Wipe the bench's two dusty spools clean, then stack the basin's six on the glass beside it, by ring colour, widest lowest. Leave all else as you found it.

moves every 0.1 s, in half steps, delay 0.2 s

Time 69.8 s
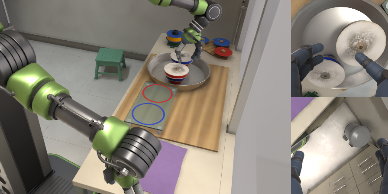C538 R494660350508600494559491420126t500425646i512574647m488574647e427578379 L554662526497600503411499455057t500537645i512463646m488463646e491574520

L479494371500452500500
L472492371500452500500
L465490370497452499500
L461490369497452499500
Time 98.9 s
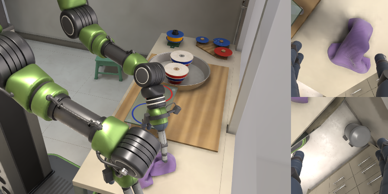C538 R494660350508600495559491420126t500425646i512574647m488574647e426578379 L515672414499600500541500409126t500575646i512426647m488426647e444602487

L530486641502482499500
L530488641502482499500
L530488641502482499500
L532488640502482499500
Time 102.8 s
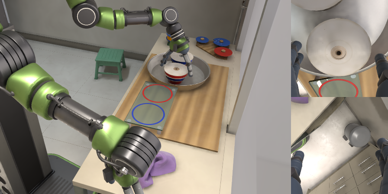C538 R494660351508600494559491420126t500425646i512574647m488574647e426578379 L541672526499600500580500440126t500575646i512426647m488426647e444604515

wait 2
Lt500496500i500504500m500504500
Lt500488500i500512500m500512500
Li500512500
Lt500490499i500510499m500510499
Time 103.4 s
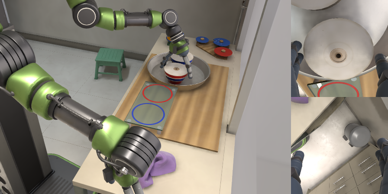C538 R494660351508600494559491420126t500425646i512574647m488574647e426578379 L541674526500600500580500440126t500572646i512429647m488429647e444604515

Lt500500501i500500501m500499500
Lt500496502i500503502m500502501
Lt500491503i500507503m500506503
Li500509502m500507502
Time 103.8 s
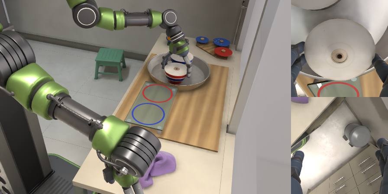C538 R494660351508600494559491420126t500425646i512574647m488574647e426578379 L541674526500600500580500440112t500565646i512436647m488437646e444604515

L497496499t500490501i500509501m500508501
L494488491500502500500i500509501
L486480480500504500500
L472476457500510500500
L457478435500514500500
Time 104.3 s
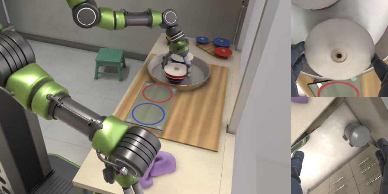C538 R494660351508600494559491420126t500425646i512574647m488574647e426578379 L541673525499600500580501440109t500563646i512437647m488438647e444604514

L443484411500520500500
L432490394500524500500
L426494385500526500500
L424500384498526501500
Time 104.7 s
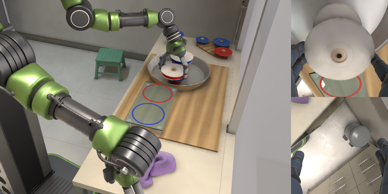C538 R494660351508600494559491420126t500425646i512574647m488574647e426578379 L535670514500600501575501434109t500563646i512437647m488438647e435606511

L433508395498524501500
L442516413498520501500
L459522439
L474526463498508501500
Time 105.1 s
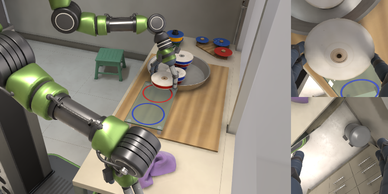C538 R494660351508600495559491420126t500425646i512574647m488574647e426578379 L523671496500600501565501424109t500563646i512437647m488438647e425608508

L486520482
hold
hold
L498500501499500498500
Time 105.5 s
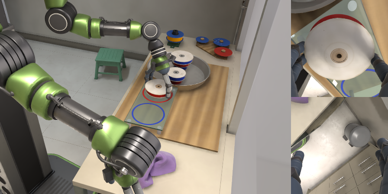C538 R494660351508600495559491420126t500425646i512574647m488574647e426578379 L519675490499600500561501421109t500563646i512437647m488438647e423608508

hold
hold
hold
hold
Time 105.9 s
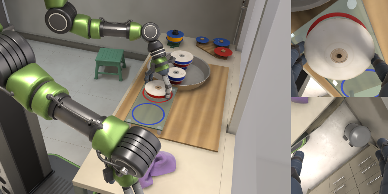C538 R494660351508600495559491420126t500425646i512574647m488574647e426578379 L519675490500600500561500421109t500563646i512437647m488438647e423608508

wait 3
L498506501
L496514501
L496522501
L494522502
L496516501
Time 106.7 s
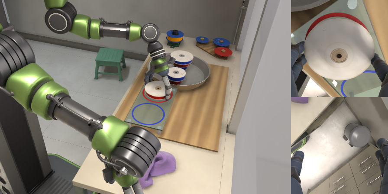C538 R494660351508600495559491420126t500425646i512574647m488574647e426578379 L519676490500600500561500421109t500563646i512437647m488438647e423608508

hold
hold
hold
L496502501t500493501i500507501m500505501
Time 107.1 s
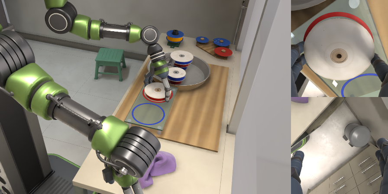C538 R494660351508600495559491420126t500425646i512574647m488574647e426578379 L519678490500600500561500421109t500563646i512436647m488438647e423608508

Lt500498501i500502501m500502501
L496500501t500501500i500499500m500499500
Lt500502500i500498500m500498500
Lt500503500i500497500m500497500
L496498501t500504500i500496500m500495500
L499486503t500510500i500492500m500489500
L501472508500498500500t500511499
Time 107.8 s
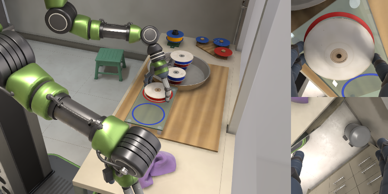C538 R494660351508600495559491420126t500425646i512574647m488574647e426578379 L519678490500600500561500421116t500566646i512433647m488434647e423608508

L509458522500492500500m500496500
L516450539500486500500t500501500
L529450562500478500500
L539454581500472500500
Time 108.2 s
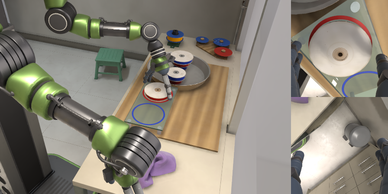C538 R494660351508600495559491420126t500425646i512574647m488574647e426578379 L520673493500600500563500423126t500577645i512426647m488426647e423608508

L546462600500464500500t500499500
L551470611500460500500
L554478619502458499500
L554484620502456499500
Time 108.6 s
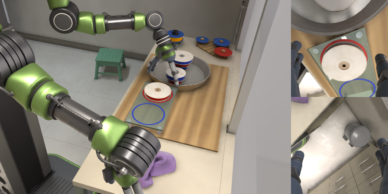C538 R494660351508600495559491420126t500425646i512574647m488574647e426578379 L527667507500600499576500435126t500575646i512426647m488426647e428607509

L555488622502456499500
L556490624502456499500
L557490622500456500500
L554490620502458499500
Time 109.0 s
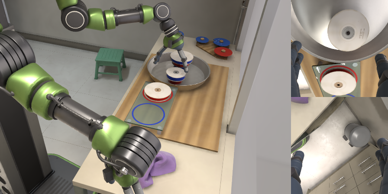C538 R494660351508600495559491420126t500425646i512574647m488574647e426578379 L537665527500600499590500456126t500575646i512426647m488426647e437606513

L551490613502460499500
L546492604502464499500
L539494588502468499500
L533496573502474499500
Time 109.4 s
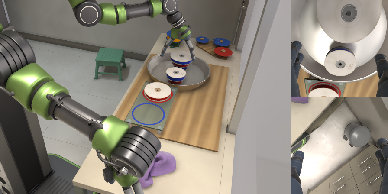C538 R494660351508600494559491420126t500425646i512574647m488574647e426578379 L545664544500600499597500476126t500575646i512426647m488426647e445604517

L523502551502480499500
L513506533
L504508516500494500500
hold
